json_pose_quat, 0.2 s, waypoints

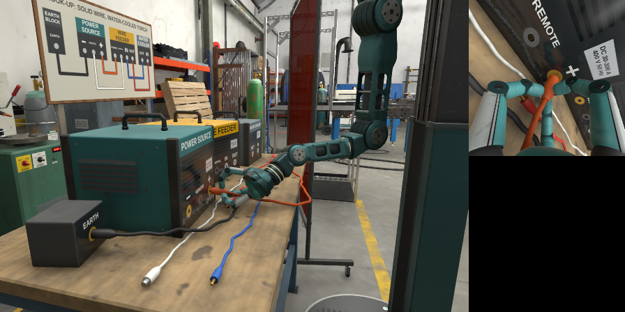R 497 201 44, 94 2 -34, 18 -86 47, 16, tips 0 -14 135, 17 10 135, -13 8 136. Base. Camera 233 1003 344, 26 -94 -22, -96 -27 -1
{"arm": {"position": [0.497, 0.201, 0.044], "rotation": [0.144, 0.788, 0.218, 0.558], "gripper": 0.016, "thumb": [0.000, -0.014, 0.135], "index": [0.017, 0.010, 0.135], "middle": [-0.013, 0.008, 0.136]}, "base": [0.000, 0.000, 0.000]}

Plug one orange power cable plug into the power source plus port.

{"arm": {"position": [0.501, 0.202, 0.045], "rotation": [0.144, 0.799, 0.219, 0.542], "gripper": 0.001, "thumb": [0.000, 0.001, 0.123], "index": [-0.006, -0.003, 0.116], "middle": [0.008, -0.004, 0.116]}}
